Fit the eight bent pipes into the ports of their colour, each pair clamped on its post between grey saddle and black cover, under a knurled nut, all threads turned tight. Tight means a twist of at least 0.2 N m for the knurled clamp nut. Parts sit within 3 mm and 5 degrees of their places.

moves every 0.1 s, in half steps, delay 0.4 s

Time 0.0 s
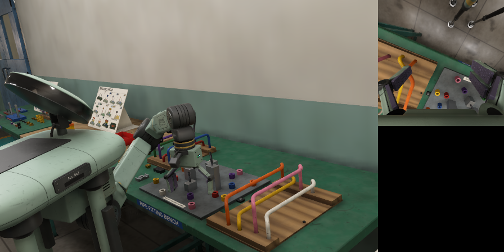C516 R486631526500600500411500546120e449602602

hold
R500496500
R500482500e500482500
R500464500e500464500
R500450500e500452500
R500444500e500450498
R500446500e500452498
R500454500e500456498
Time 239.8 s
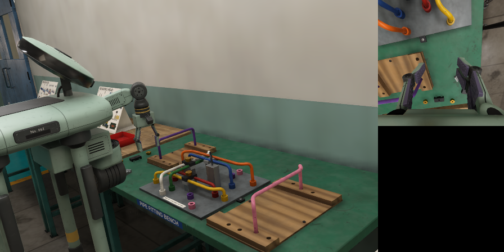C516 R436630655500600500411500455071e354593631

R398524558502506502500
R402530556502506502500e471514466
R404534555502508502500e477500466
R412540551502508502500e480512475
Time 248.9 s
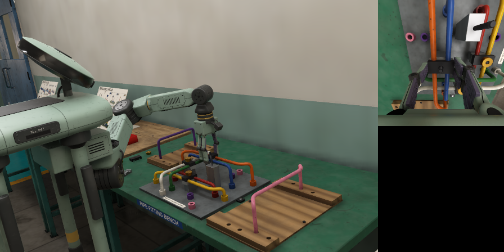C516 R504635618500600500422500437055e421590650

hold
hold
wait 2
R500488500
R500472500
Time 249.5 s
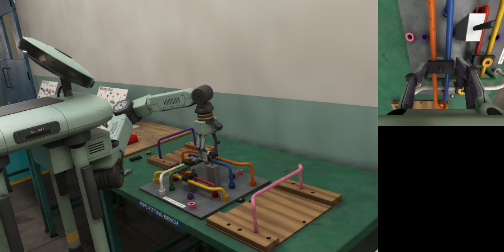C516 R504635618500600500422500437065e421590650

R500452502
R496440506500498500476
R484440521500492500500
R469448542500486500500
R453464568500480500500
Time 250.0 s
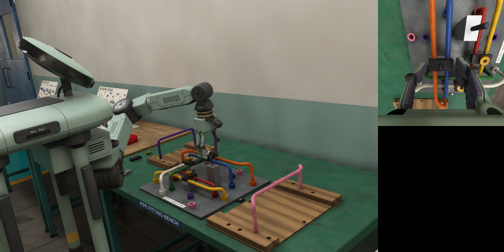C516 R504630618500600500422500437065e421587649

R442478583500476502500
R437490591500472502500
R435498593500472502500
R435504593500472500500
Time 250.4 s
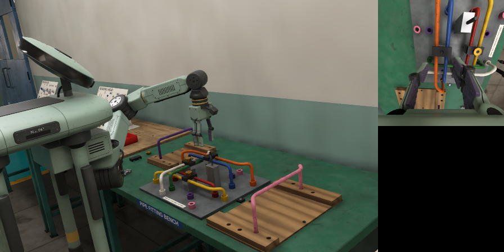C516 R498619626501600500428500430047e414584648

R433506595502470500500
R435508595502470500500
R435508593500472502500
R435510593500472502500
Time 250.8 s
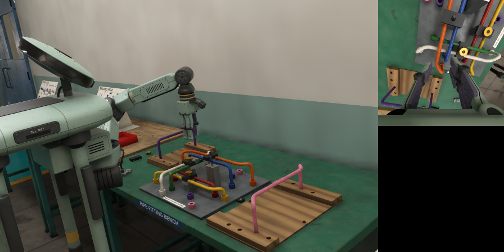C516 R487618643500600500441500419041e403585649

R435508593502472500500
R435508591502472500500
R435508593500472502500
R437510593500472502500
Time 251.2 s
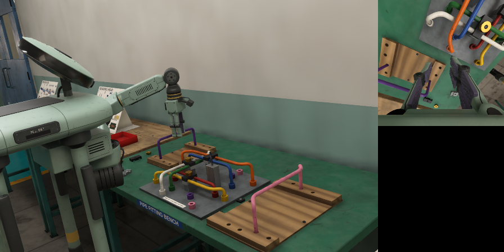C516 R472620662500600499460499409041e390588648

R435508595502470500500
R435508593502470500500
R435508593502472500500
R435514595502472502500
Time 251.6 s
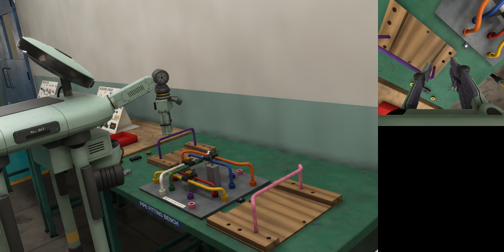C516 R457622684500600499481499402041e381591646

R437520593502472502500
R440530589502472500500
R444538584502474500500
R450552576502478500500
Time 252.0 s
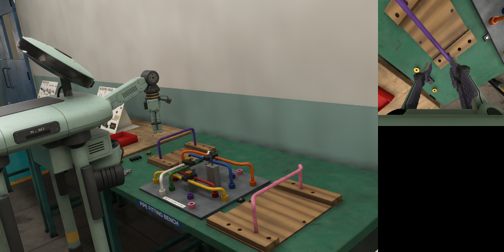C516 R443624702500600499502499400041e379593646

R459562563502482502500
R470572548502486502500
R479578536502488500500
R488574521
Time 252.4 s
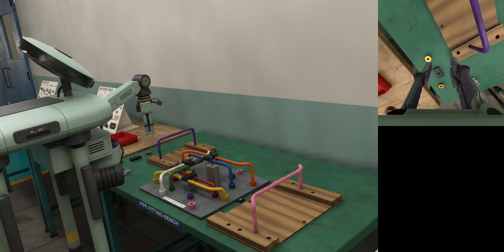C516 R430631720500600499520499402041e381597649

R495564510
R498544502
R502526500
R502512500
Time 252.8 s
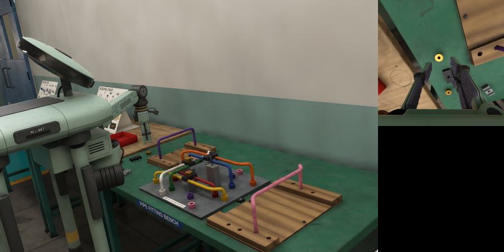C516 R425645727500600499528499404041e382602650

hold
hold
hold
R502506500
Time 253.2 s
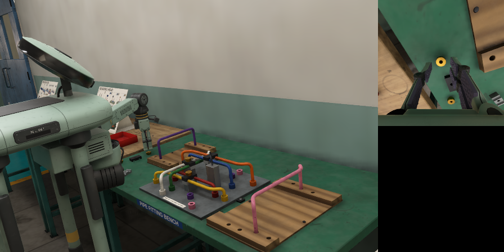C516 R425653728500600500528500404041e380607651

R502516500
R500528500
R500532500
R500526500
R500516502
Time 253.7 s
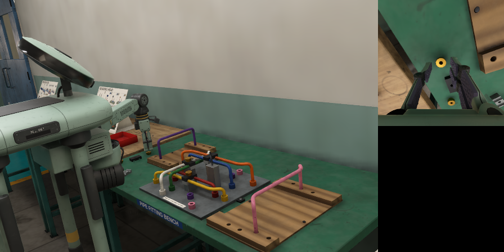C516 R425654728500600500528500404041e380608651

R500508500
hold
R500500500
R500500500500500500460
